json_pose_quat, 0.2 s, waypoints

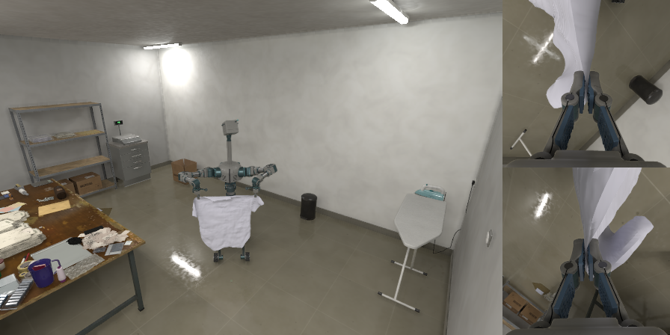R 438 -312 987, -37 0 -93, 93 0 -37, 2. L 439 279 996, -37 0 -93, -93 0 37, 2. Base. Camera 2900 143 2205, -94 4 -34, 4 100 0
{"right": {"position": [0.438, -0.312, 0.987], "rotation": [0.135, -0.694, -0.694, 0.132], "gripper": 0.002}, "left": {"position": [0.439, 0.279, 0.996], "rotation": [0.133, 0.694, -0.695, -0.132], "gripper": 0.002}, "base": [0.000, 0.000, 0.000]}

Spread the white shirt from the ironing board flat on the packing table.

{"right": {"position": [0.438, -0.313, 0.988], "rotation": [0.137, -0.694, -0.694, 0.133]}, "left": {"position": [0.439, 0.280, 0.996], "rotation": [0.131, 0.690, -0.699, -0.133]}, "base": [-0.027, -0.054, -0.056]}
